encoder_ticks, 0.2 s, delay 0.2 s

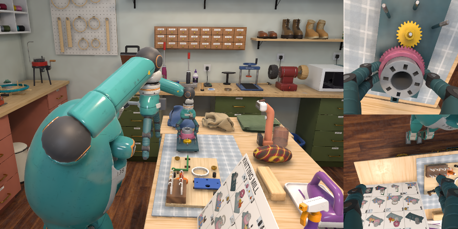R joints 119 88 -59 117 130 -112 -23, 307 -257 1218, 0 0 -100, 0 100 0, 126, tips 0 -75 146, 12 74 147, -12 74 147. L joints 73 105 -75 95 -74 74 -161, 390 534 945, 0 -2 -100, -98 -22 1, 72, tips 0 47 146, 12 -42 147, -12 -42 147. Torso joints 468. Base. Camera 435 -989 1540, -9 95 -30, 100 9 1
3398,3051,1381,3381,3529,773,1783,126,0,-75,146,12,74,147,-12,74,147,2882,3239,1196,3131,1207,2895,222,72,0,47,146,12,-42,147,-12,-42,147,468,0,0,2048

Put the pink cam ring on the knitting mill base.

3398,3051,1380,3381,3529,773,1783,126,0,-75,146,12,74,147,-12,74,147,2875,3236,1193,3130,1205,2883,222,57,0,31,145,12,-29,146,-12,-31,146,468,0,0,2048
